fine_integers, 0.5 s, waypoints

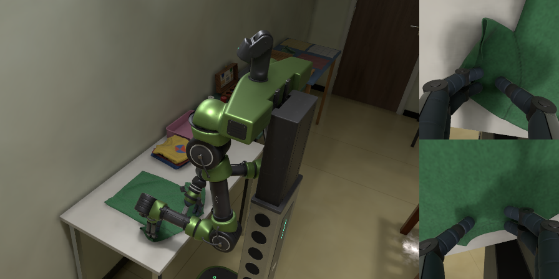R 253 -2 18, 0 0 -100, -21 -98 0, 40, tips 0 -29 146, 12 28 147, -12 28 147. L 330 177 20, -2 0 -100, 14 -99 0, 16, tips 0 17 146, 12 -16 147, -12 -16 146. Base. Camera -393 1144 1328, 38 -74 -55, -86 -50 8
25323,-153,1833,31231,-3293,-14,3971,0,-2883,14562,1152,2829,14657,-1151,2767,14674,32958,17652,1980,31339,2162,-305,1565,0,1687,14550,1151,-1580,14655,-1152,-1596,14641,0,0,0

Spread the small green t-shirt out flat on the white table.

25346,-181,1608,31193,-3284,-146,3948,0,-2884,14463,1151,2817,14736,-1151,2724,14671,33023,19538,1980,31339,2164,-307,1585,0,1722,14584,1151,-1566,14680,-1152,-1585,14663,32,3,0
